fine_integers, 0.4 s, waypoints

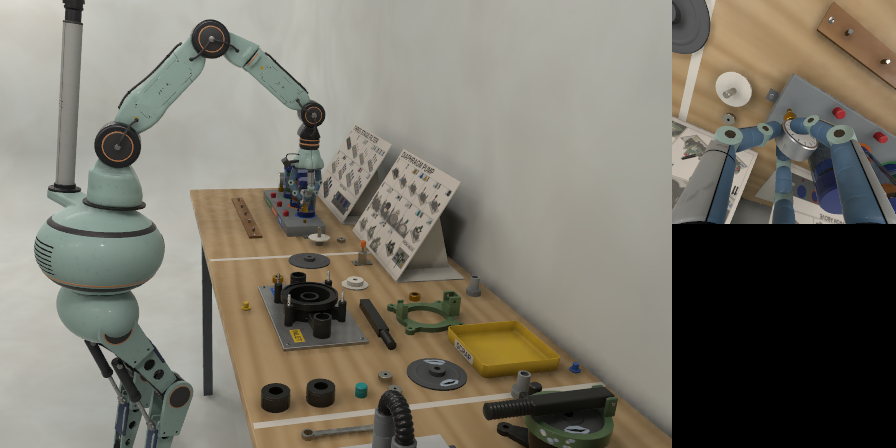R 448 -251 122, -2 1 -100, 48 88 0, 14, tips 0 -12 144, 15 8 145, -15 8 145. Base. Camera -839 -1660 641, 68 67 -30, 71 -70 5
44757,-25074,12187,-7754,-30252,-75,1419,0,-1168,14402,1510,796,14519,-1461,777,14520,0,0,0

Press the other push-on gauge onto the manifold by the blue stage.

44813,-25042,10681,-7768,-30390,-18,0,0,162,13646,-1184,-222,12821,1176,-244,12873,-3,-9,0
